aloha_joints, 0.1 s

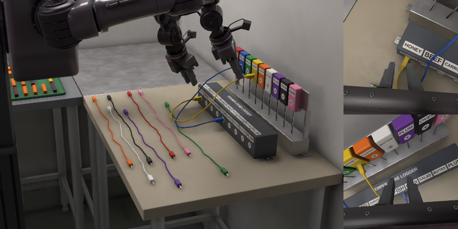R joints 102 11 -108 75 -68 -10 -2, 646 -39 207, 46 -5 -89, -38 -91 -15, 23. L joints 92 38 -112 95 -62 -28 -14, 582 209 102, 44 16 -88, 35 -94 0, 23. Torso joints 801. Base. Camera -126 -1575 812, 31 86 -40, 94 -33 0
[1.614, 0.663, -1.959, 1.666, -1.088, -0.482, -0.246, 0.21, 1.785, 0.199, -1.891, 1.306, -1.183, -0.183, -0.036, 0.21, 0.801, 0.000, 0.000, 0.000]

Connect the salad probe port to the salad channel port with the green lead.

[1.620, 0.628, -1.915, 1.670, -1.235, -0.486, -0.028, 0.21, 1.779, 0.255, -1.897, 1.401, -1.271, -0.227, 0.148, 0.21, 0.802, 0.000, 0.000, 0.000]
